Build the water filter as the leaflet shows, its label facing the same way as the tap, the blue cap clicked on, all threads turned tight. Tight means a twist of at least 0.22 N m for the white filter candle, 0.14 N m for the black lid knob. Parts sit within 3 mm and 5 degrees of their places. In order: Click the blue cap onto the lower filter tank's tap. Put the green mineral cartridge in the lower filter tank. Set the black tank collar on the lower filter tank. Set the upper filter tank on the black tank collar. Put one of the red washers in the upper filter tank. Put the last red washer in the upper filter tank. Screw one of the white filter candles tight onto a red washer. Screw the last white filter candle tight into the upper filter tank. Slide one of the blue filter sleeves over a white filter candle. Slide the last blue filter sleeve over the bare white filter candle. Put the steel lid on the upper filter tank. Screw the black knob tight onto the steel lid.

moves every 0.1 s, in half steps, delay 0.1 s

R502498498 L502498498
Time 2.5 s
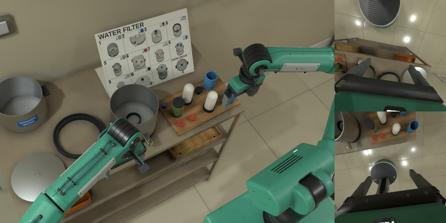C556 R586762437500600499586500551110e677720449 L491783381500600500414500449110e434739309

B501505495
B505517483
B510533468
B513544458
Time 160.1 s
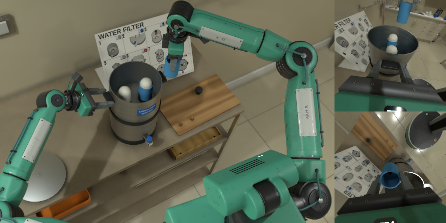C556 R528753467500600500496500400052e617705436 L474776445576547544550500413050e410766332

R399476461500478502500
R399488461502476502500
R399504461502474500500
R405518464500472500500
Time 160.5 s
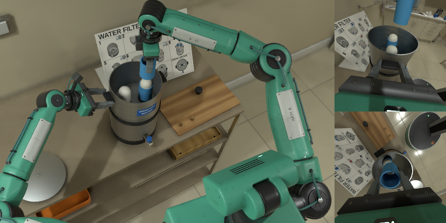C556 R504747458500600500514500401052e596704432 L474776445576547544550500413050e410766332

R430532473500472500500
R461538484502474502500
R487540493500484502500
R498534498500494502500
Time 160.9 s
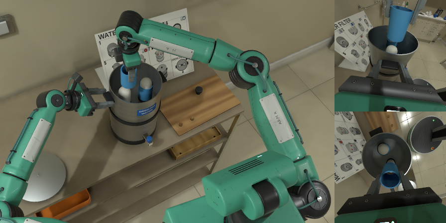C556 R490753453500600500532500405052e581709428 L474776445577547544550500413050e411766332

R502522498
R504506498
hold
hold
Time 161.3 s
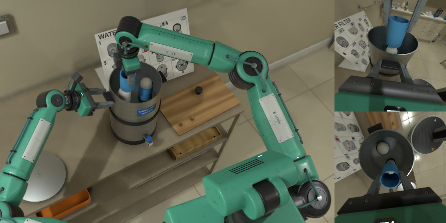C556 R490759453500600500534500406052e581711430 L474776445577547544550500413050e411766332

hold
hold
hold
R504498498
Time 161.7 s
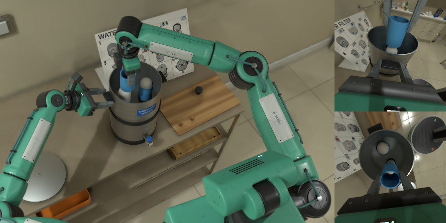C556 R490759453500600500534500406052e581711430 L474776445577547544550500413050e410766332

Re494498495
hold
hold
hold
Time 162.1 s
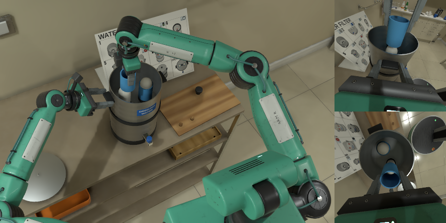C556 R490759453500600500534500406052e581710429 L474776445577547544550500413050e410766332

R493504493
R483516488
R487536491
R496552496
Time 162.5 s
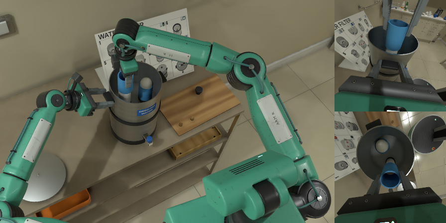C556 R487761452500600500534500406052e579712429 L474776445577547544550500413050e410766332

R504562500500500500500
R504568500
R502568498
R502566498
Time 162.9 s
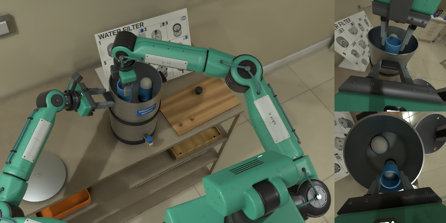C556 R487775452500600500534500406052e579717431 L474776445577547544550500413050e410766332

R504550498
R504534498
R504516498
hold
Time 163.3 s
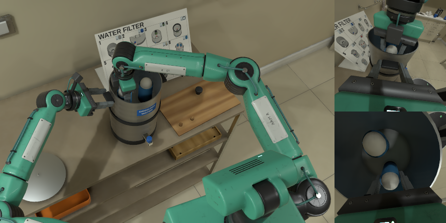C556 R487785452500600500534500406052e579723433 L474776445577547544550500413050e410766332

hold
R502500498500500500510 L502498498500500500520
R502500498500500500509
hold
